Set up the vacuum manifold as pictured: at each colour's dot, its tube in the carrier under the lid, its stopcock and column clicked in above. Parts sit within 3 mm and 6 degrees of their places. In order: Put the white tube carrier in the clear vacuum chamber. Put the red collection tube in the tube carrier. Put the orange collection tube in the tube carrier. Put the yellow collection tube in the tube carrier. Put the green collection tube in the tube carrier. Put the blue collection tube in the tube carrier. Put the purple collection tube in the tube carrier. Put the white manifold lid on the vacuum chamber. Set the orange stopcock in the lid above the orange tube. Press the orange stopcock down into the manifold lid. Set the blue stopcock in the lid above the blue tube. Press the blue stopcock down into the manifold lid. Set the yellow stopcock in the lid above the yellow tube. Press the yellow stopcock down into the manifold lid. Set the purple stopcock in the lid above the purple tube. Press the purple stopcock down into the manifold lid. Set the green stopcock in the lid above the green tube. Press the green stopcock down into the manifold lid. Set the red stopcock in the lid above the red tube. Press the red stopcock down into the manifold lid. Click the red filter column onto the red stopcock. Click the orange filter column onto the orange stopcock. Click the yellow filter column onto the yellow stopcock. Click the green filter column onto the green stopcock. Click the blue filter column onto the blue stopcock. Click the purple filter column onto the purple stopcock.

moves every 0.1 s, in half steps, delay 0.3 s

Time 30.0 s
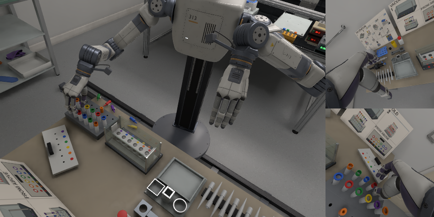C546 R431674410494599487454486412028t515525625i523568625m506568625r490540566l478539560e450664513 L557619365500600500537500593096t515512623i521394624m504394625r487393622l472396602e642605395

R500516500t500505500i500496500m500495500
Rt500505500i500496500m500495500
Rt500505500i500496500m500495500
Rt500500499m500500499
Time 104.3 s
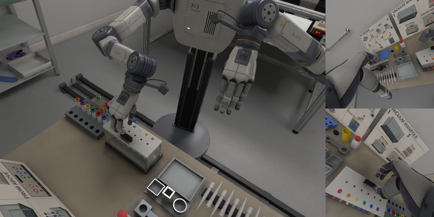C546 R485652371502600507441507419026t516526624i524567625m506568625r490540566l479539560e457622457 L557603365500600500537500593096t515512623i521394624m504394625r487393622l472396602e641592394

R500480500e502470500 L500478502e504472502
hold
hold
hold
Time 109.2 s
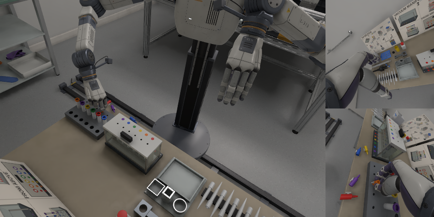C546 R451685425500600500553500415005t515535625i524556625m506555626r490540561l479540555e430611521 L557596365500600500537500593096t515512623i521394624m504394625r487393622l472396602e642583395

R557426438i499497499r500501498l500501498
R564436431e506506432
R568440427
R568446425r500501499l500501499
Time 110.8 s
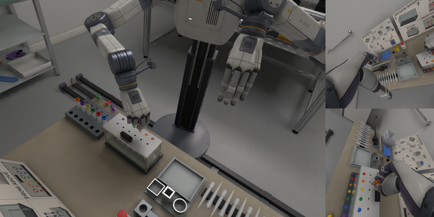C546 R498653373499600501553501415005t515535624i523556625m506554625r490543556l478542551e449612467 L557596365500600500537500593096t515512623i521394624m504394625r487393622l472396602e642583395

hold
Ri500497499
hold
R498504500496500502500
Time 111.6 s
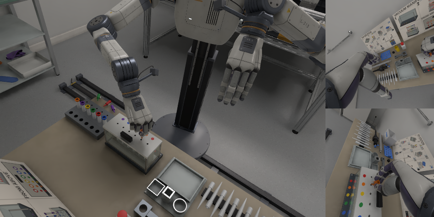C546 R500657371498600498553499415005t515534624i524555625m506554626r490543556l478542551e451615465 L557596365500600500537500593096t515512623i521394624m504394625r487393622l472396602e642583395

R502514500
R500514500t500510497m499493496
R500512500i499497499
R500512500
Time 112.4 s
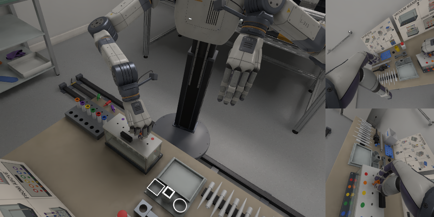C546 R499662371498600497553499415005t515535624i523556625m506554625r490543556l478542551e452617466 L557596365500600500537500593096t515512623i521394624m504394625r487393622l472396602e642583395

R500500500t500507498i500497499m500495498
Rt500503499i500499499m500498499
R500498502t500499500i500501500m500501500
R500494504t500497500i500504500m500503500
R500486504t500496500i500505500m500504500
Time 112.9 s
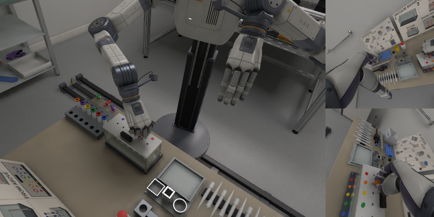C546 R499663371498600497553499415005t515535624i524555625m506554625r490543556l478542551e452617466 L557596365500600500537500593096t515512623i521394624m504394625r487393622l472396602e642583395

R500478500
R507482489t500499500i500503500m500503500
R514490477m500504500r500499504l500499504
R514502479l500499503
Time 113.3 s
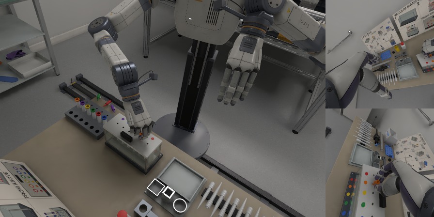C546 R499661371498600497553499415011t515532624i524559625m506557625r490543556l478542551e451617467 L557596365500600500537500593096t515512623i521394624m504394625r487393622l472396602e642583395

R509508487i500501500r500498507l501498506
R498516500r500500504l500500503
R493520507r500500503l500500503
R491526509t500501500r500500502l500500502
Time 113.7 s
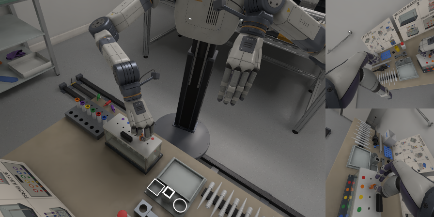C546 R501659368498600497553499415016t515531624i524562625m506561625r490542559l478541553e454616463 L557596365500600500537500593096t515512623i521394624m504394625r487393622l472396602e642583395

R491530507r500499503
R494530503r500500502
Rt500496502r500500501
R500518496t500494502l501499501
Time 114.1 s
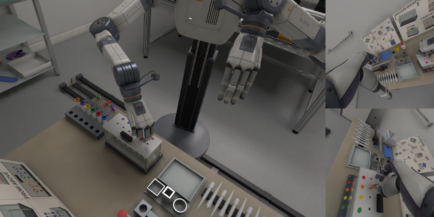C546 R501660369498600496553498415013t515534623i524562625m506562625r490541563l478540557e454616464 L557595366500600500537500593096t515512623i521394624m504394625r487393622l472396602e642583395

R505506492
R505500490t500493502
R504494494
R502494498
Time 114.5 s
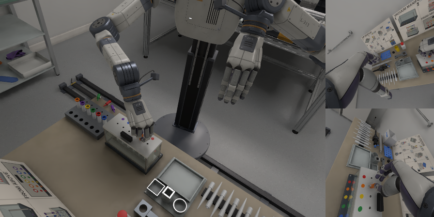C546 R501660369498600497553498415013t515535623i524562625m506562625r490541565l478539559e454617464 L557595366500600500537500593096t515512623i521394624m504394625r487393622l472396602e642583395

Rt500499500
Rt500502500
Rt500503499
R500500500r500500501
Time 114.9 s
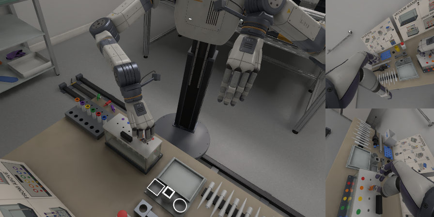C546 R501659368498600497553499415019t515528625i524562625m506562625r490541565l479539559e454616463 L557596365500600500537500593096t515512623i521394624m504394625r487393622l472396602e642583395

R500502500
R500506500
R498514502
R496520506
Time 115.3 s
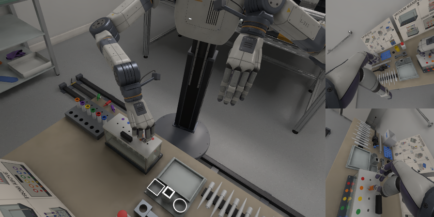C546 R501659368498600497553499415016t515531625i524562625m506562625r490541566l479539559e454616463 L557596365500600500537500593096t515512623i521394624m504394625r487393622l472396602e642583395

R491526509
R489532509e493506511
R487534509
R487534509t499496502
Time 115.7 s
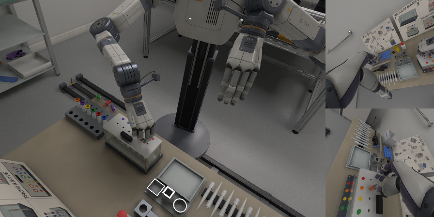C546 R501660368498600497553498415015t515532624i524562625m506562625r490541566l479539559e454616463 L557595365500600500537500593096t515512623i521394624m504394625r487393622l472396602e642583395

R492532503t499493503
R500530494t498491503
R503530492t498488503
R498532498t498488503
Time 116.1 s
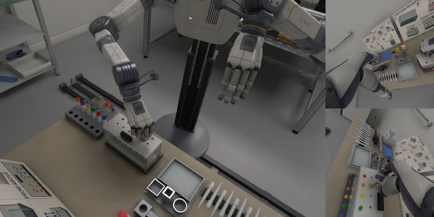C546 R500661370498600496553498415009t516538622i524562625m506562625r490541566l479539559e453616465 L557595366500600500537500593096t515512623i521394624m504394625r487393622l472396602e642583395

R496526502
R500512498t498490503
R502502494t498489503
R502494494t499489502
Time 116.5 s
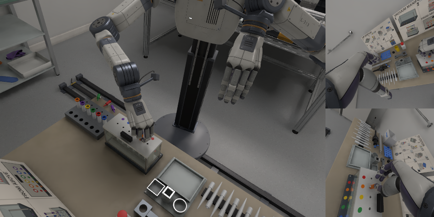C546 R501660369498600496553498415013t515534623i524562625m506562625r490541566l479539559e454616464 L557595366500600500537501593096t515512623i521394624m504394625r487393622l472396602e642583395

R500492498
Rt500500499
Rt501506499
Rt501507499
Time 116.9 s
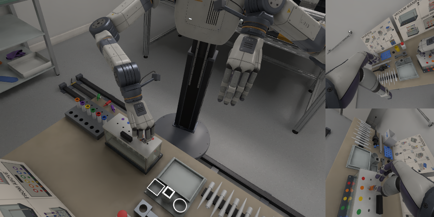C546 R501660368498600497553499415021t514526626i524562625m506562625r490541566l479539559e454616463 L557596365500600500537500593096t515512623i521394624m504394625r487393622l472396602e642583395

Rt501505499
hold
hold
Lm500501500
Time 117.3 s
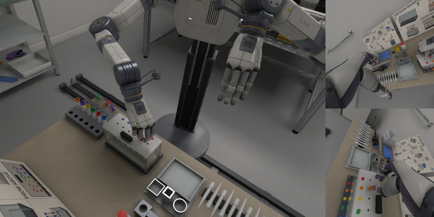C546 R501659368498600497553499415019t514528625i524562625m506562625r490541566l479539559e454615463 L557595365500600500537500593096t515512623i521394624m504394625r487393622l472396602e642582395

Li498500500m500515500r500508501l500501501
Li496500500m500547485r500538496l502520507
Li495500500m501555465r502563471l505552498
Lm502542453r502554450l507562471
Li498500500m502518464r502527451l505541452
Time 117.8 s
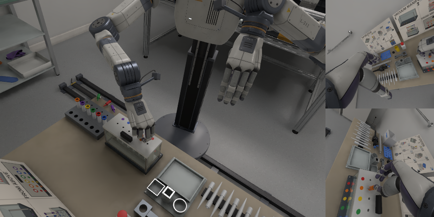C546 R501659368498600497553499415016t515531625i524562625m506562625r490541566l479539559e454615463 L557596365500600500537500593096t515512623i521394624m504398625r488395622l472396602e642582395

Lr501505473
Ll500500485
Lr500499497l501500498
R492492505 L491510507t500489501i500511501l501500497
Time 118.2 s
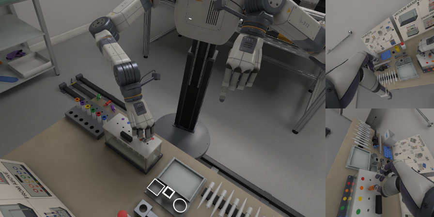C546 R501659368498600497553499415016t515531625i524562625m506562625r490541566l479539559e454615463 L557596365500600500537500593072t515512623i516396624m506455580r490460576l479461578e642583395

R472478518500502500500 L476526518
R447466534500506500500 L457548533500502500500t500486501i500513501
R424464550500514500500 L442566543500506500500t500488500i500513500
R411468559502520498500 L434576551500510500500t500487500i500513500
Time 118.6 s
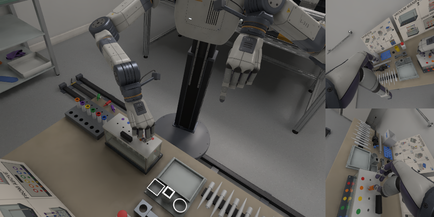C546 R501658368498600497553499415016t515531625i524562625m506562625r490541566l479539559e454615463 L557596365500600500537500593068t515510624i515397625m506457575r490460566l479461562e641583395

R405472562502524498500 L431580553500512500500t500487500i500512500
R405474562502524498500e443476580 L433580553500512500500t500488500i500512500
R405478562502524500500 L434582551500512500500t500490500i500512500e450538496
R405478560500526500500 L434582551500512500500t500491500i500511500e450538498
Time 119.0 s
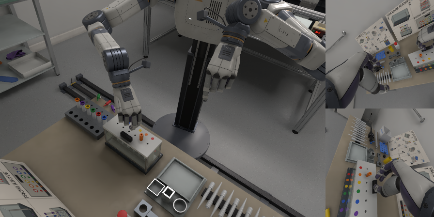C546 R488652377498600497546499411016t515531625i524562625m506562625r490541566l479539559e444613474 L546608373500600500540500592041t515493624i516416625m506457575r490460566l479461560e635589393

R405480562500526500500 L434582551500512500500t500491500i500505500e446542502
R404482564502526498500 L436582551500510500500t500499500e446544504
R405480562502524498500 L436582551500510500500t501491498i501512497m500500499r500500499l500500499e443544507
R405482562502526498500 L436584551500512500500t500497500i500502500m500499500r501500500l499500500e445544510
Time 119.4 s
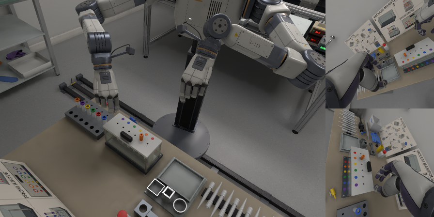C546 R469647390498600498530499405016t515531625i524562625m506562625r490541566l479539559e434608490 L533624383500600500548500588021t515479624i516430625m506457575r490460566l479461560e625596392

R405484562500526500500 L436582549500512500500t501485496i501513496m500500499r500500499l500500499
R402486564500526500500 L436584549500512502500t499501501i499495502m500500501r500500501l500500501
R405486562500524500500 L438582549500512502500i499496501l501500500
R405486562502524498500 L438584549500512500500
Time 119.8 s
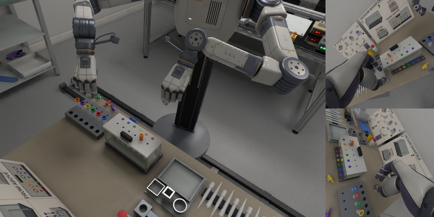C546 R450643403499600499513499401016t515531625i524562625m506562625r490541566l479539559e428602507 L520641394500600500554500584009t516472624i516439624m506457574r490460565l479461559e614605394

R407490563502524498500 L438584547500510500500e444538525
R405490562500526500500 L438586547500510502500
R403490562500526500500 L440586547500512502500m500500499
R403492562500526500500 L442586545500512500500
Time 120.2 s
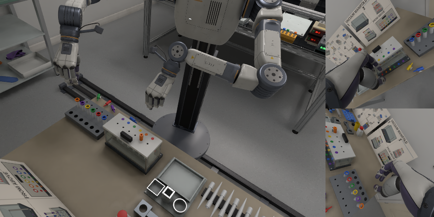C546 R431640416499600499495499400016t515531625i524562625m506562625r490541566l479539559e426596522 L507658404500600500561500579011t515472624i515435625m506457575r490460566l479461559e602615398

R402494564500526498500 L442588543500510500500
R404498564500524500500 L451582536500506502500e455534538
R405502562500520500500 L466568527e467526531
R415508555500514500500 L481546516
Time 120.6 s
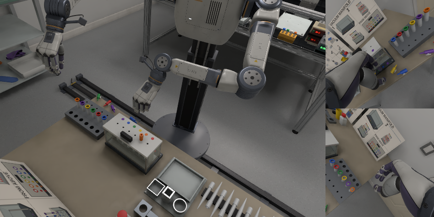C546 R411638429499600499477499403016t515531625i524562625m506562625r490541566l479539559e427589534 L495675414500600500567499574012t515472625i515435625m506457574r490460566l479461559e591623405

R434514543 L493522507
R458516529
L500500498500500500500
hold
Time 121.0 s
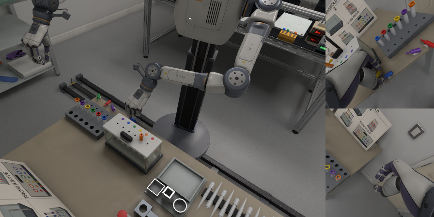C546 R393638441500600499464499407016t515531625i524562625m506562625r490541566l479539559e428584541 L488689420500600500569500572012t515473625i515435625m506457574r490460566l479461559e584629412

R500500500
hold
L500502500
L500514500500502500500
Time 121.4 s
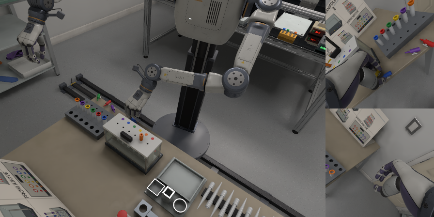C546 R388641445500600499463499407016t515531625i524562625m506562625r490541566l479539559e429583542 L487690420500600500569500572012t515473625i515435625m506457574r490460566l479461559e584629412

L500528498500504500500
L500530498
L500526498
L500522502
L500520500
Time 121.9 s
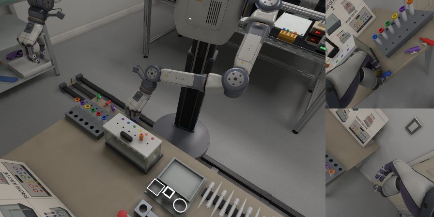C546 R388641445500600499463499407016t515531625i524562625m506562625r490541566l479539559e429583542 L487692420500600500570500571012t515473625i515435625m506457574r490460566l479461559e584630413

L500512500
hold
Li500499500
hold
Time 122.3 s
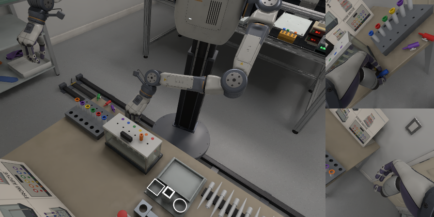C546 R388641445500600499463499407016t515531625i524562625m506562625r490541566l479539559e429583542 L487697419500600500571500571012t515473625i515435625m506457574r490460566l479461559e584632414

hold
L500502500
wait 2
L500504500t501494500i500503501
L500506500t500494500
Lt500494500i500504500
Lt500495500i501507500
L502508500500500498500t500495500
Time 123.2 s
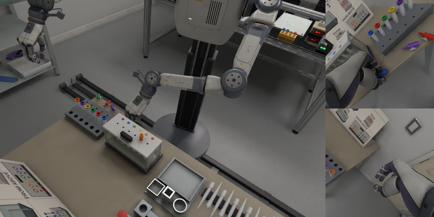C546 R388640445500600499463499407016t515531625i524562625m506562625r490541566l479539559e429583542 L487698419500600500571500571011t515472625i515435625m506457574r490460566l479461559e584632414

L502508500t500497500i501508500
Lt500496499i501506498
Lt501492497i502510496m500500498r500500498l500500499
Lm500500497r500500497l500500497
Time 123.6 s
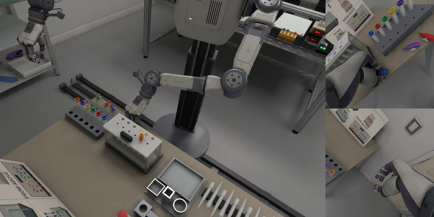C546 R388640445500600499463499407016t515531625i524562625m506562625r490541566l479539559e429583542 L487697419499600500571501571003t515465625i515438627m506457574r490460566l479461559e584632415

Lt501490497i502511497m500500497
Lm500500497r500500497l501500497
Lt501491498i501511497m500500497r500500497l500499498
hold
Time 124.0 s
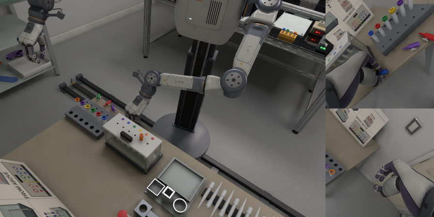C546 R388641445500600499463499407016t515531625i524562625m506562625r490541566l479539559e429583542 L487697419499600500571501571001t515464624i516439626m506457572r490460565l479461558e584632415

hold
R515486485t500495500i500505500m501505500 L502480498502500500500t501492498m500500498r500499499l500499499e501488488
R535472469498496498500 L500450494506500502500e508478479
R558466453493486493500 L492420481523498512500e523470468
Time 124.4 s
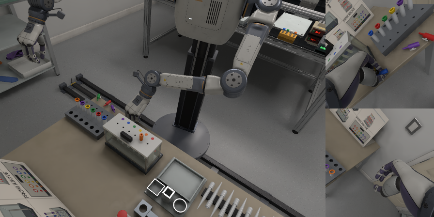C546 R388640445500600499463499407016t515531625i524562625m506562625r490541566l479539559e429583542 L487697419500600500571501571001t515463624i515439626m507456569r490460561l479460555e584632415

R577472444487478491500m500502500 L486406471542496522500e539470463
R585480439485474489500 L479404458552496528500e545472466
R587486437483472487500 L476406452554496532500e538478473
R585490437483472485500 L471410443556496533500
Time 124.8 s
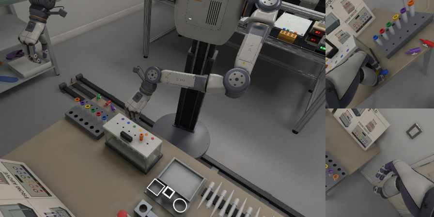C546 R394636440502600497467498406025t515527625i524567625m507567625r490541566l479539559e428584541 L486689418497600506570498571001t515464625i516441626m507456567r490459560l478459554e586629411

R585494437483472485500 L467414441556496533500
R585498437485472485500 L463420439553496534500
R585500437487472483500e496532452 L461426437553494534500
R585502437487472483500 L457434432553494534500
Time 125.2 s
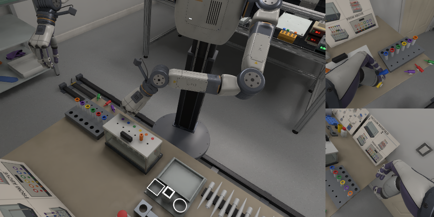C546 R411633427512599487484489402026t515526624i524567625m506567625r490541566l479539559e427587536 L481670411477588541570486570001t515464625i516441626m507456567r490459560l478459554e593624405

R585502437487472483500 L454442430550496532500
R587508437488472481500 L457462438536498523500
R587510437488472481500 L466482453519498514500e441474511
R587516437490474481500 L480494474t502490497
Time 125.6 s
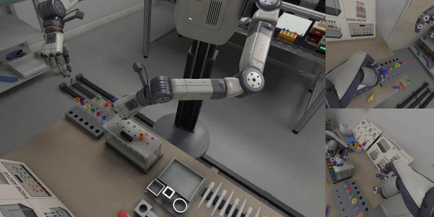C546 R429632413525595482502481402026t515526624i524567625m506567625r490541566l479539559e426594527 L472653399458560568572476565001t515464625i516441626m507456567r490459560l478459554e590624406

R585518441491476483500
R570522454495484490500
R551522466
R527516484500498498500
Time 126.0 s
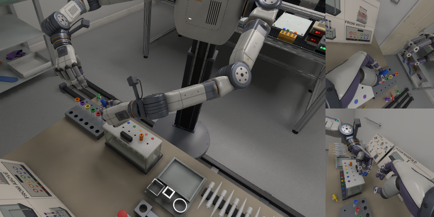C546 R447634400541589480518471406026t515526624i524567625m506567625r490541566l479539559e428604513 L465647389452543576574474562001t515464625i516441626m507456567r490459560l478459554e579620409

hold
hold
R498500500
hold
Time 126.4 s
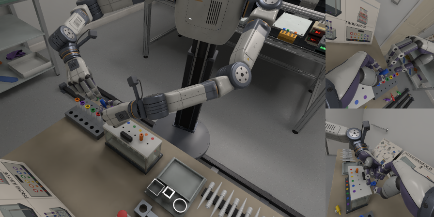C546 R458638393546587482523468408026t515526624i524567625m506567625r490541566l479539559e431610504 L465647389451543576574474562001t516464625i516441626m507456567r490459560l478459554e579620409

R504508498498502502500t500506500i500496500m500495500
R510520501494504503500
R514528501t500506500i500496500m500494500e501508512
R512528499t500505500i500496500m500494500e502506504
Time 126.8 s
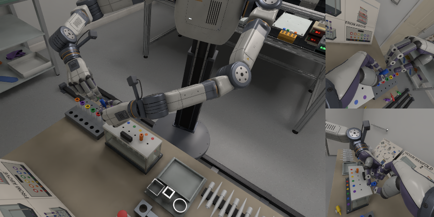C546 R458638393547587482523468408026t515526624i524567625m506567625r490541566l479539559e431610504 L465647389451543576574474562001t516464625i516441626m507456567r490459560l478459554e579620409

R508518497t500505500i500496500m500494500e502504498
R504510496t500505500i500496500m500494500e500500498
Rt500505500i500496501m500494500
Rt500500499i500496500m500499499
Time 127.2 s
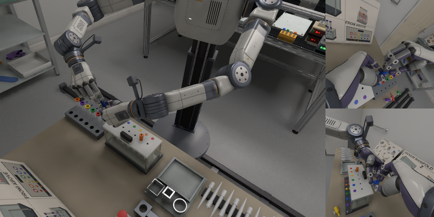C546 R460643393545587479522466409014t515533625i524562625m506561626r490541566l479539559e431611506 L465647389451543576574474562001t516464625i516441626m507456567r490459560l478459554e579620409

Rt500503499i500499500m500498499
Rt501508497i499498498m500496498r500500499
Rt501513496i499497498m499494498r500500497l500500498
Rt501511497m499495498l501500497
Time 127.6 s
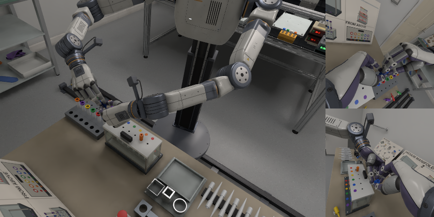C546 R461644392545587479522466408007t515535625i524558626m507556626r490541566l479539559e431611505 L465648389451543576574474562001t515464625i516441626m507456567r490459560l478459554e579620409

Rr500500497
Rt501509498i499495499r500500497l501501497
hold
Rr500500497l500500498
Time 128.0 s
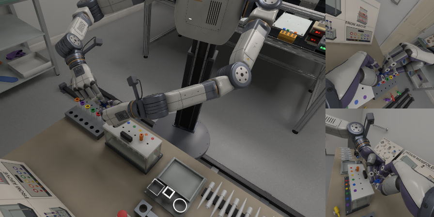C546 R461644392545587479522466408005t515537624i524559625m506555625r490541564l479539558e431611505 L465647389451543576574474562001t515464625i516441626m507456567r490459560l478459554e579620408

Ri499495498r500500497l500500498
Lt501493498i501507499
Rt500509497r500501497l500501498 Lt500497499i500502499
Lt500501500i500499500
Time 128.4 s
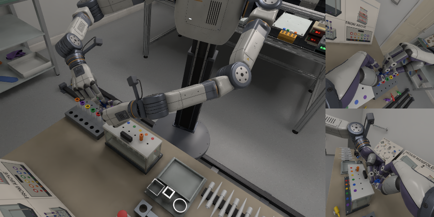C546 R461644392545587479522466408005t515537625i524559626m506555625r490540561l479540555e431611505 L465647389451543576574474562001t515464625i516441626m507456567r490459560l478459554e579620408

Lt500503500i500497499
Rm500497498r500501499l500501499 Lt500505500i499495500
Lt500509499i499492499m500500502r500500502l500501502
Li499495500m500501504r500500503l501502503
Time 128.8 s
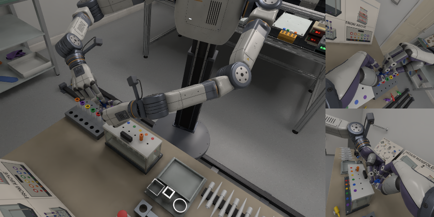C546 R461644392545587479522466408005t515537625i524559625m506555625r490541557l479540552e431611505 L465647389451543576574474562002t515465625i515439626m507456567r490459560l478459554e579620408

Rt501508497r499501499l500501499 Lt500504500i500498500m500502504l500501504
Li500501500m500501503r500500502l501501503
Lt500499500m500500502r500500502l500500502
hold
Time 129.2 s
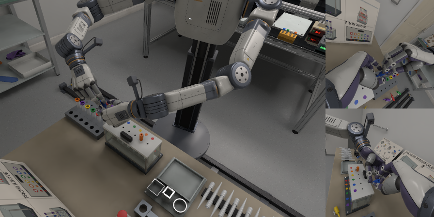C546 R461644392545587479522466408005t515537624i524559625m506555625r490542557l478541551e431611505 L465647389451543576574474562013t515473624i515433625m507457569r490459562l478460556e579620409

Lm499499502r500500502l500500501
Lr500501501
Lr500501501
L508498495i500501500m500499501
L521496484m500499501e519488484
L524508502491506493500e528486480
